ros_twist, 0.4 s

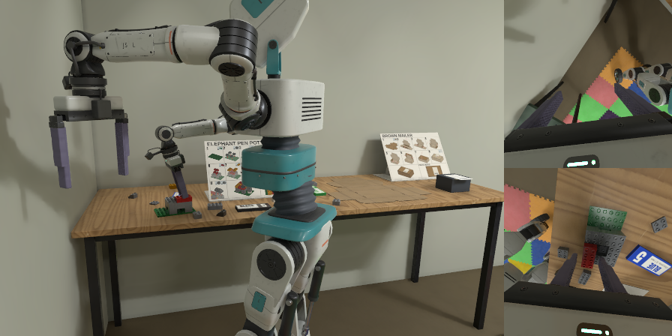R 484 -3 865, -15 -21 -97, 82 -57 -1, 53. L 186 597 1091, 0 0 -100, 0 -100 0, 128. Base. Camera -468 1055 1257, 50 -84 -20, -86 -51 1

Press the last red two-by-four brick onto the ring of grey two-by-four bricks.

right_twist: {linear: {x: -0.051, y: -0.179, z: 0.133}, angular: {x: 0.09, y: -0.08, z: 0.14}}
right_gripper: {position: 0.107}
left_twist: {linear: {x: 0.000, y: 0.000, z: 0.000}, angular: {x: 0.00, y: 0.00, z: 0.00}}
left_gripper: {position: 0.128}
cmd_vel: {linear: {x: 0.000, y: 0.000}, angular: {z: 0.000}}
